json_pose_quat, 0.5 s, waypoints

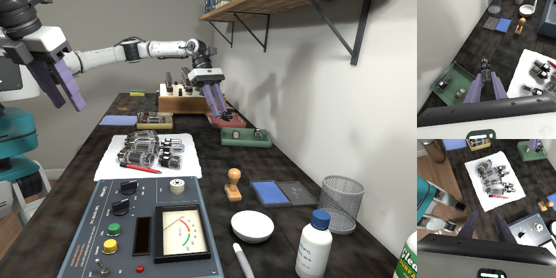R 458 67 223, -12 45 -89, 97 26 0, 49. L 554 551 128, 56 -14 -82, -23 -97 1, 28. Camera 1057 -249 369, -53 78 -34, 81 58 5
{"right": {"position": [0.458, 0.067, 0.223], "rotation": [0.189, -0.592, -0.769, -0.146], "gripper": 0.049}, "left": {"position": [0.554, 0.551, 0.128], "rotation": [0.039, 0.947, -0.108, 0.300], "gripper": 0.028}}

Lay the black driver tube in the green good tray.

{"left": {"position": [0.603, 0.664, 0.075], "rotation": [-0.028, 0.948, 0.091, 0.303], "gripper": 0.020}}
